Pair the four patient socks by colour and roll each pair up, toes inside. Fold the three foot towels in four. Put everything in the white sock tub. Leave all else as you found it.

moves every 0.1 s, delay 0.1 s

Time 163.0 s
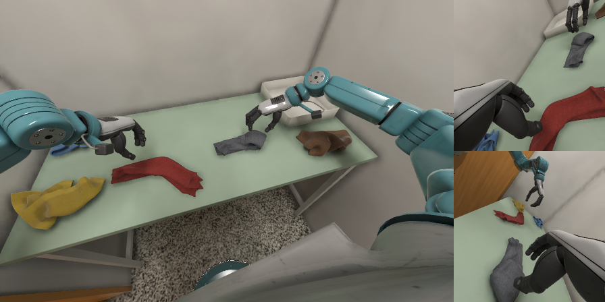C552 R527604358475597499403475496050t515514624i521579625m504579625e603560305 L433591322500600500483500401032t515477624i521429625m504430625e379552245 E478552

R500500500
hold
hold
L505501502501501500500t500494500i500504500m500505500
L511503503503501499500t500488500i500510500m500511500
L518505505505502499500i500511500m500511500
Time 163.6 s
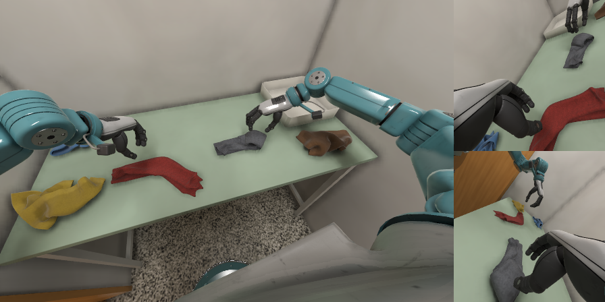C552 R527604358475597499403475496050t515514624i521579625m504579625e603561305 L434591323500600501482501402027t515474625i521432625m504433625e379553246 E478552

L523507507506503499500t500496500i500504500m500505500
L528509510507504499500t500499500i500502500
L530510511508504498500t500495498i500502499m500502499
L530511511508504498500t500498500i500502500m500501500
L530512511508504498500t500497499
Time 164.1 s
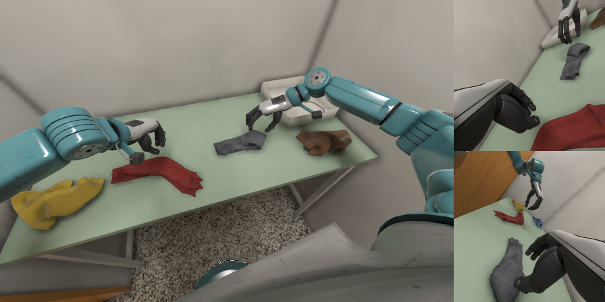C552 R527604358475597499403475496050t515514624i521579625m504579625e603561305 L448595328503599513476513404008t515464624i521440625m504441625e384559250 E478552

L530513511508505498500t501491497i500505498m500503499
L529513511507505497500t500499500i500501500m500501500e515514509
L528513512507504497500t500495499i500503499m500502499e515514509
L528514512508504498500t501492497i500506498m500503498e517516508
L528515512508505498500t499505501i500499501m500499500
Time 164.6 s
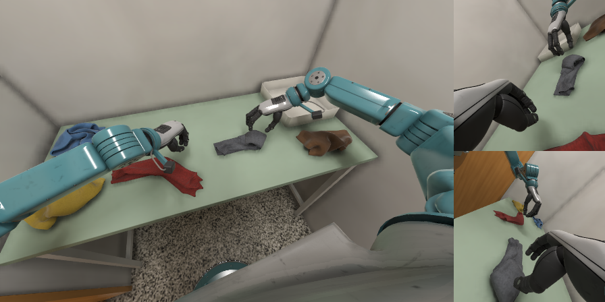C552 R527604358475597499403475496050t515514624i521579625m504579625e603561305 L463602334509596525470527409000t516458623i521444624m504443624e392566256 E478552

L528514512507505497500m500498501
L527515512507505497500
L527516512507505497500t500503501m500499501
L526517513507505497500
L526517513507504497500
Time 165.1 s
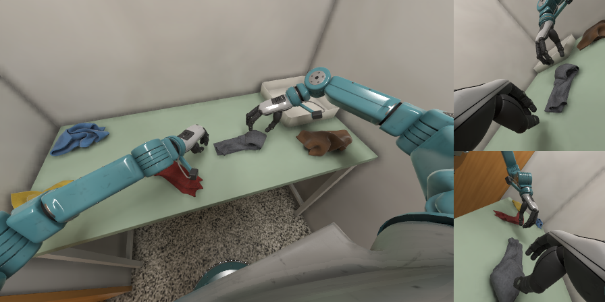C552 R527604358475597499403475496050t515514624i521579625m504579625e603561305 L478610341516592536463540416007t515464624i521442625m504442625e402576258 E478552

L524516513506504497500
L521515511505504497500
L515512509504504498500
L510508506503502499500
L505504503502501499500
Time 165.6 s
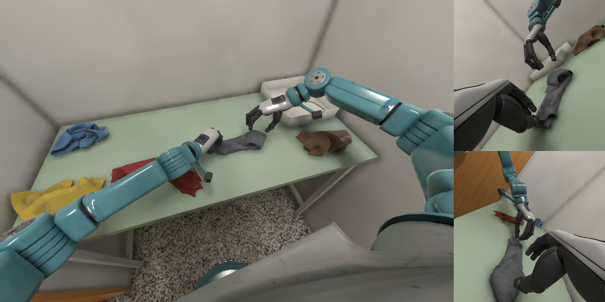C552 R527604358475597499403475496050t515514624i521579625m504579625e603561305 L489617347523587543459549423008t515465624i521442625m504442625e413583260 E478552

hold
L500500500
hold
hold
R498501499500502498500t500495500i500505500m500506500
R494503499500504496500t500492500i500509500m500509500
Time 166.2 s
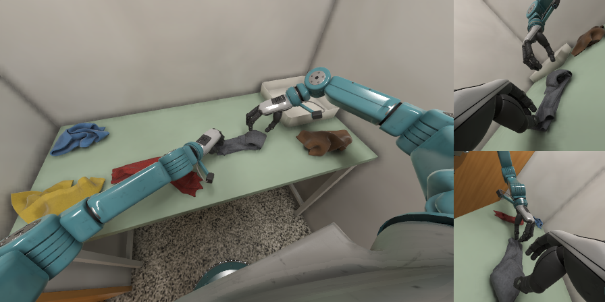C552 R527604358475597499403475496050t515514624i521579625m504579625e603561305 L490618348524587544459550423008t515465624i521442625m504442625e414584260 E478552

R491505498499507493500
R489508498499508491500
R489510498499508490500t500498500
R491512498499507491500
R494513499500505492500
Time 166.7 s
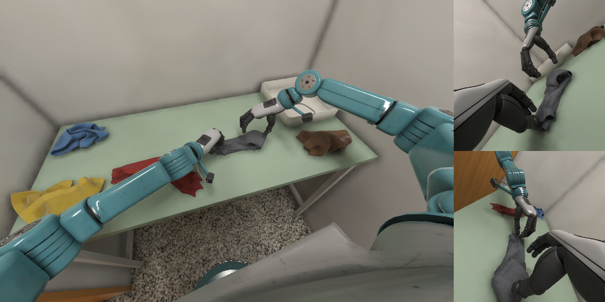C552 R523608357487599500401487507066t515506624i521588625m504588625e602560306 L490618348523587544459550423008t515465624i521442625m504442625e414584260 E478552

R496515500500502493500
R498516500500501495500
R499516500499500496500
R500512500
R500508500500500499500
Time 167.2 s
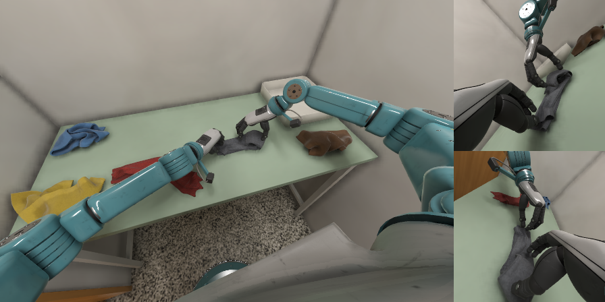C552 R522616357499600500401499512067t515506624i521588625m504588625e598562308 L490618348523587544459550423008t515465624i521442625m504442625e414584260 E478552

R500505499
hold
hold
hold
R501500500t500505500i500494500m500495500
R503500500
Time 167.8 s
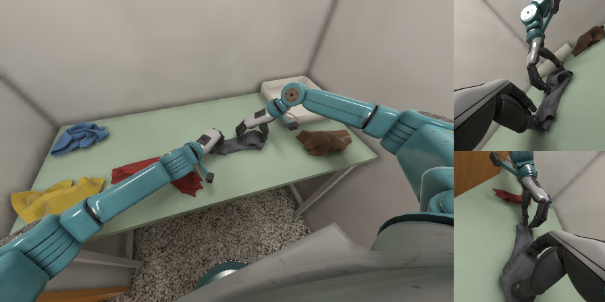C552 R522618357500600500401500512067t515506624i521588625m504588625e598563308 L490618348523587544459550423008t515465624i521442625m504442625e414584260 E478552

R503500500t500505500i500495500m500495500
R503500500t500504500i500495500m500495500
R503500500t500504500i500495500m500495500
R503500500t500504500i500495500m500495500
R503500500t500504500i500495500m500495500
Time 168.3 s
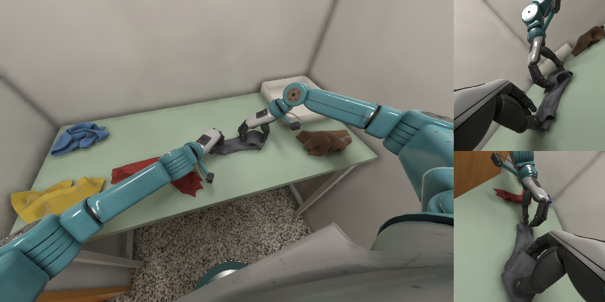C552 R523618357500600500401500512051t515513624i521578625m504579625e598562308 L490618348523587544459550423008t515465624i521442625m504442625e414584260 E478552

R503500500t500504500i500495500m500495500
R503500500t500504500i500495500m500495500
R503500500t500504500i500495500m500495500
R503500500t500504500i500495500m500495500
R503500499t500505500i500495500m500495500
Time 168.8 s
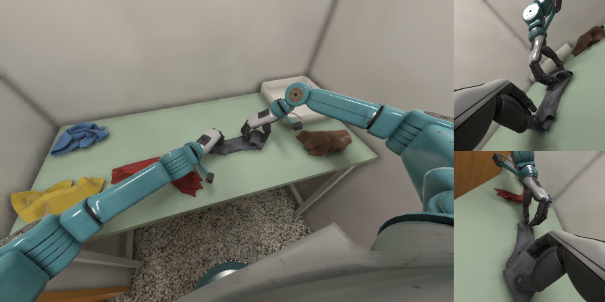C552 R525618357500600500401500512037t515519624i521571625m504571625e599562307 L490618348523587544459550423008t515465624i521442625m504442625e414584260 E478552

R503500499t500505500i500495500m500495500
R503500500t500505500i500495500m500495500
R503500500t500505500i500495500m500495500
R503500500t500505500i500495500m500495500
R503500500t500505500i500495500m500495500
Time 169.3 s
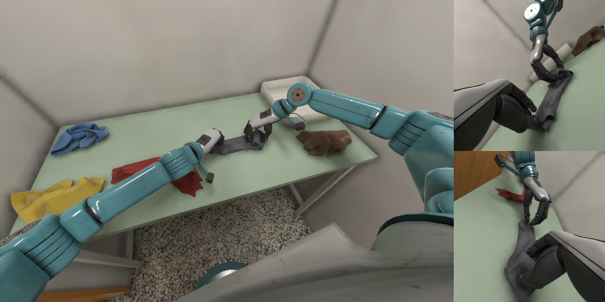C552 R526618356500600500401500512022t515526625i521563625m504563625e600562306 L490618348523587544459550423008t515465624i521442625m504442625e414584260 E478552

R503500500t500505500i500495500m500495500
R503500500500499499500t500505500i500495500m500495500
R503500500t500506500i500495500m500495500
R503500500t500506500i500494500m500495500
R503500500t500506500i500494500m500495500
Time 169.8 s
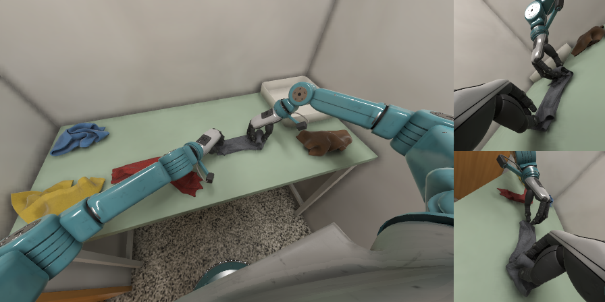C552 R528618356500600500401501511008t516532625i521556626m504556626e601561306 L490618348523587544459550423008t515465624i521442625m504442625e414584260 E478552

Rt500507499i500493499m500494500
Rt500509499i500492498m500494499
Rt500504499i499495499m501493499
Rt500510497i499493498m501497498
Rt501516495i498490496m501495497
Rt501519495i498489496m500495497
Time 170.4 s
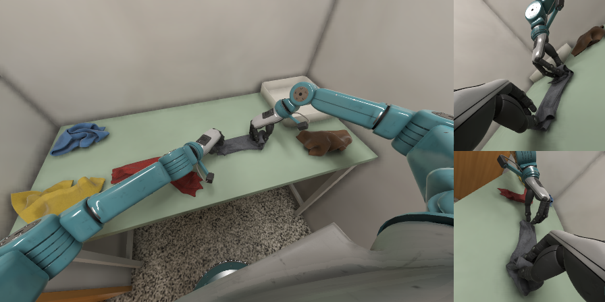C552 R528618356501600500401501511004t515532626i522551626m504551626e601561306 L490618348523587544459550423008t515465624i521442625m504442625e414584260 E478552

hold
Rt501518495
hold
Ri500489496
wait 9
R500498500500500498500
R499496500500500496500
R498494500499499492500
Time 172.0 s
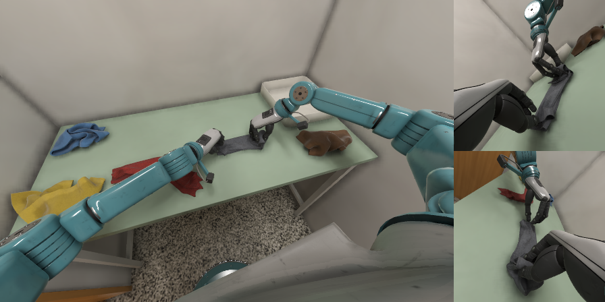C552 R528618356502600500401502512003t515533626i522551626m503552626e601561306 L490618348523587544459550423008t515465624i521442625m504442625e414584260 E478552

R497493500499498489500e489493511
R497493501499498487500
R496494500499498486500
R497496500499498485500
R497496501499498485500
